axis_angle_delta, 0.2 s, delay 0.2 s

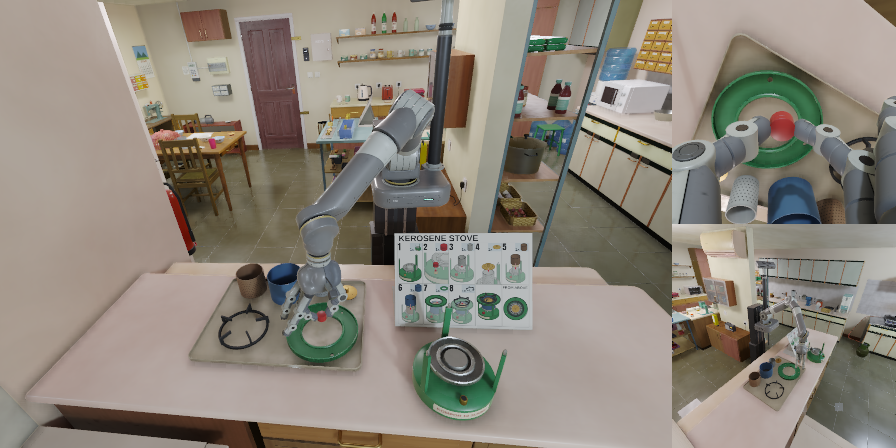R 635 -294 1100, 2 -6 -100, 37 -93 6, 20, tips 0 -24 175, 30 102 174, 0 19 177, -30 96 176. Base. Camera 1284 -190 1761, -86 -6 -51, -3 100 -7

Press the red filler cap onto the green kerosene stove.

position: 4.8 8.8 2.4; rotation: 0.16 0.02 -0.99 3.0; gripper: 0.5; thumb: 0.0 1.3 -0.4; index: 0.0 0.6 -0.4; middle: 0.0 -2.0 -0.8; ring: 0.0 0.0 0.0
base: 0.0 0.0 0.0
